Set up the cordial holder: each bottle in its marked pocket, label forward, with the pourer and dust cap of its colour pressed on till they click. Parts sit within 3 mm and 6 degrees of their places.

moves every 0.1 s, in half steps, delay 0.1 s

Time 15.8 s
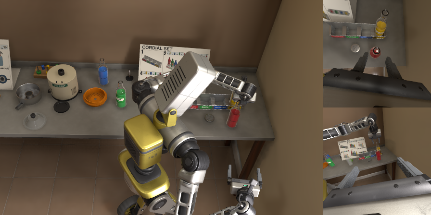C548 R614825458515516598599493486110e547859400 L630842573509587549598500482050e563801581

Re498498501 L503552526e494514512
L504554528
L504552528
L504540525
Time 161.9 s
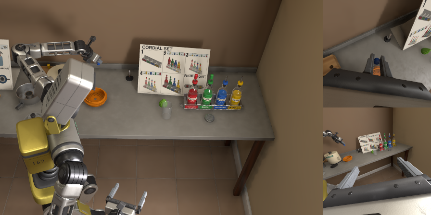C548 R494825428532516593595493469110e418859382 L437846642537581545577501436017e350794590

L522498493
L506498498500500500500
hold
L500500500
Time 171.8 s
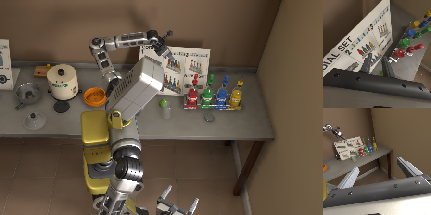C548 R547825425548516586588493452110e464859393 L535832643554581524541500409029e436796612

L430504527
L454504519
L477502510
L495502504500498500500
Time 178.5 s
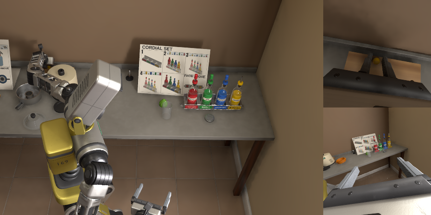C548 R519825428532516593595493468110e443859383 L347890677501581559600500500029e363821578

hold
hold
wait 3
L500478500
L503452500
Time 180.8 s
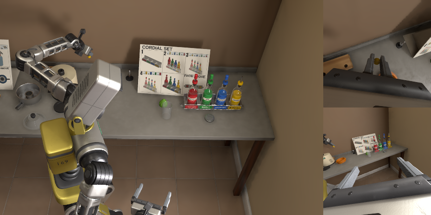C548 R519825428532516593595493468110e443859383 L422843655531581549584501445017e359789572

L608462469500518500500
L595468471500514500500
L570476478500510500500
L546484487
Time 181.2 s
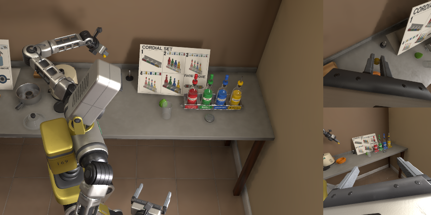C548 R519825428532516593595493468110e443859383 L445835648538581544575500434017e366787581

L523492494500502497500
hold
hold
hold
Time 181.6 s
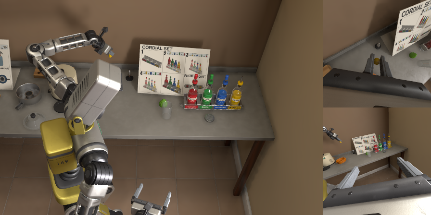C548 R519825428532516593595493468110e443859383 L452833646540581543574500433017e368788584

L500500500
B501500495
B501500481
L503500500 B500500463
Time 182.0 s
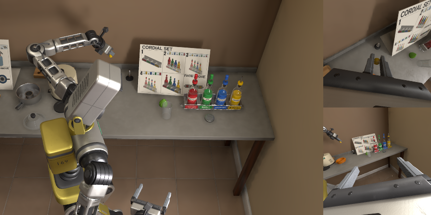C548 R518825427533516593594493467110e442859383 L453833646540581543573500432017e369788584

R499500498 B500500450
L502500499 B500500446
B500500452
B500500466
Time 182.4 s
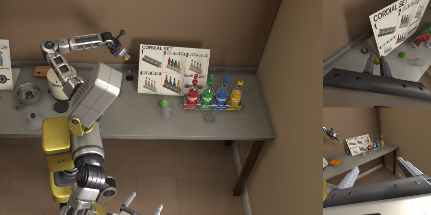C548 R510825415547516587588493454110e430859382 L478833640546581536562500422017e384788591

R500500500 B501500485
R501500502 L496500501 B506500498
B518500503
B531500503
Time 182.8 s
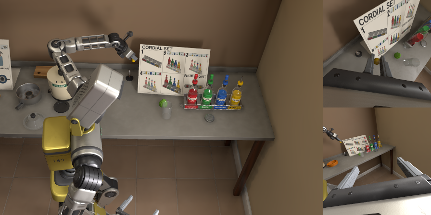C548 R508825411551516585586493450110e425859382 L486833638548581535559500419017e392788594

B543500503
B552500503
B559500503
B563500503
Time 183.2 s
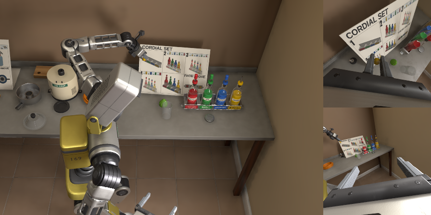C548 R529825416550516585587493451110e442859385 L504833642547581535560500420017e408788597

B563500503
B561500503
B556500503
B548500503
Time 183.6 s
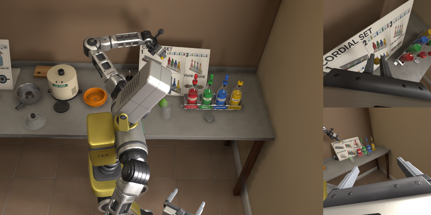C548 R556825422549516586587493452110e470859390 L530833648547581535560500420017e434788602

B538500502
L497498500 B527500501
B514501501
hold
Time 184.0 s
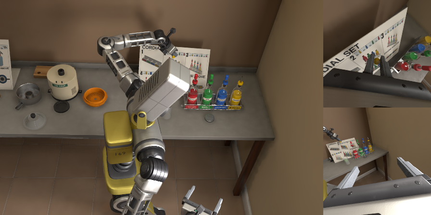C548 R572825426548516586588493452110e488859394 L544833652546581536561500421017e450788605

hold
hold
hold
hold
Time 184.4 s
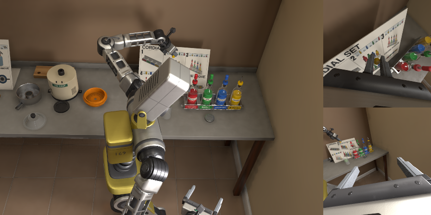C548 R572825426548516586588493452110e489859394 L543833652547581536561500421017e451788605

hold
L517488492
L539476482500502500500
L565462472500506500500
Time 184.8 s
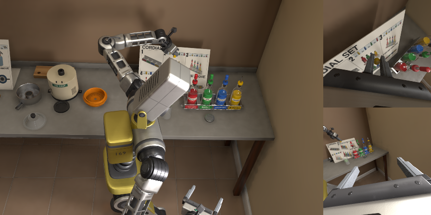C548 R572825426548516586588493452110e489859394 L546831651547581536561500421017e452788606

L581452464500508500500
L596452457500508500500
L608460453500508500500
L614472451500510500500
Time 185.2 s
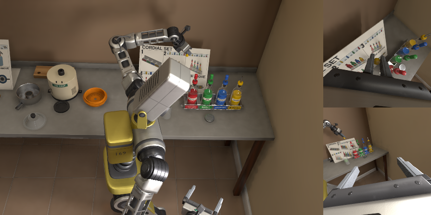C548 R572825426548516586588493452110e489859394 L565821642549581533556500417017e465792614

L613482449500510500500
L614492448502510499500e650570509
L616498447502510499500e636548492
L618502446502512499500e631530479
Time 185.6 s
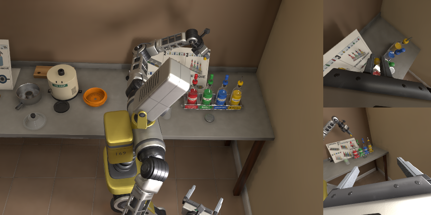C548 R572825426548516586588493452110e489859394 L589818631551581529550500413017e496809621

L616510447500512500500e621520469
L614520448500510500500e606514463
L613526449502510499500e595508459
L605532456502508499500
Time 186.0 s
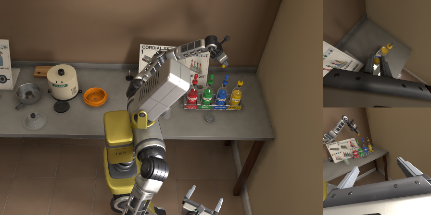C548 R572825426548516586588493452110e489859394 L611820622552582525543500410017e522814615

L595534466500506497500
L569530481500504497500
L545524495
L521514501
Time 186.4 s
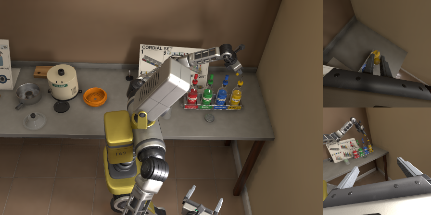C548 R572825426548516586588493452110e489859394 L632827614553581523539500408017e538815606

hold
hold
hold
hold
hold
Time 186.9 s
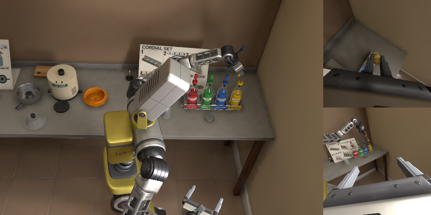C548 R572825426548516586588493452110e489859394 L634829614554581523539500408017e539815604

L498500501
hold
L497500500
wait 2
L519504508
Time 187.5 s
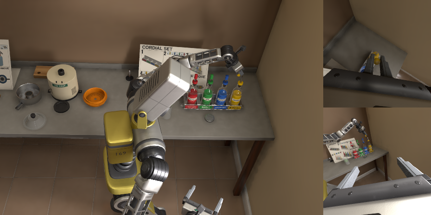C548 R572825426548516586588493452110e489859394 L634829614554581523539500408017e539815605

L537510514
L536518513500502500500
L523522510
L512526506
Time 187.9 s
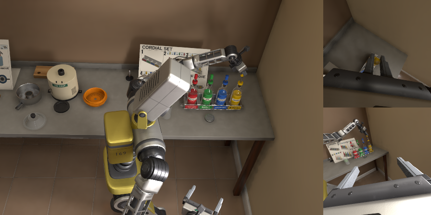C548 R572825426548516586588493452110e489859394 L640831616554581522538500408017e543814601

L504530502
L500530500
L500528500
L500526500
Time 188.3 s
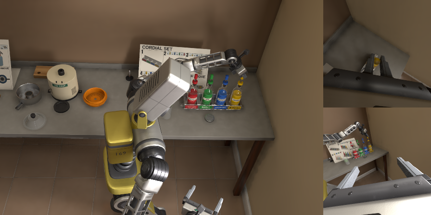C548 R572825426548516586588493452110e489859394 L641838617554581522538500408017e543817601

L500524500
L498524501
hold
hold
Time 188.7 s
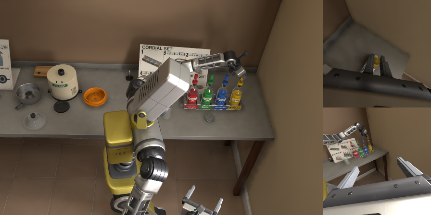C548 R571825426548516586588493452110e489859394 L641839617556580523538500408017e542818602

L500514500
L500506500498500504515
L500504500498500504505
hold
L500496500500500500506
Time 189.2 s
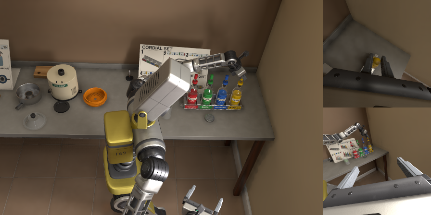C548 R572825426548516586588493452110e489859394 L641840617554581522538500408022e542818601

L500498500
hold
L497498500
L489484496
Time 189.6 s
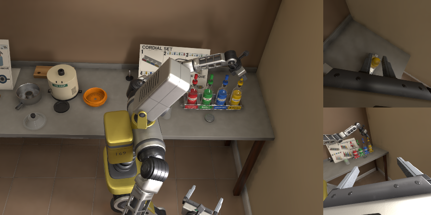C548 R572825426548516586588493452110e489859394 L641839617554581522538500408028e543818601

L477466490500500500508
L464446480
L457436465502500499539
L459444435502500496500
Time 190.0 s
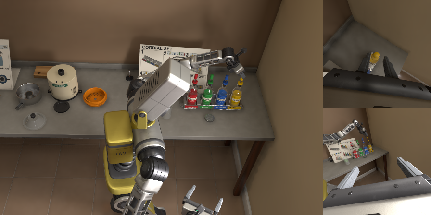C548 R572825426548516586588493452110e489859394 L635831614554581522538500408051e540816604

L465460408502500493511
L473474401502500493500
L478478410502500496500
L484484431500500497500
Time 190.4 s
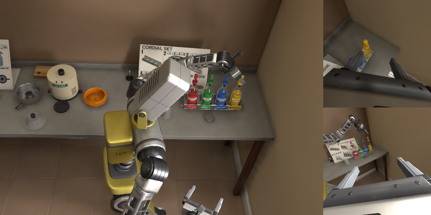C548 R572825426548516586588493452110e489859394 L628822595558578524538500408077e538816606

L489490453
L494496477
L499498493500500500500
hold
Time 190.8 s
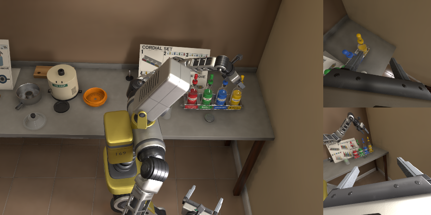C548 R572825426548516586588493452110e489859394 L626820587559577524538500408077e540816604

hold
hold
hold
hold
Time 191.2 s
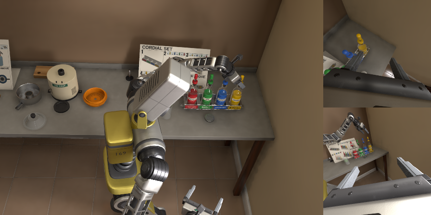C548 R572825426548516586588493452110e489859394 L626820587559577525538500408077e540816604

hold
hold
hold
hold
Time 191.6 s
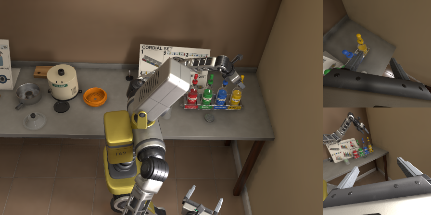C548 R572825426548516586588493452110e489859394 L626820587559577525538500408077e540816604

done
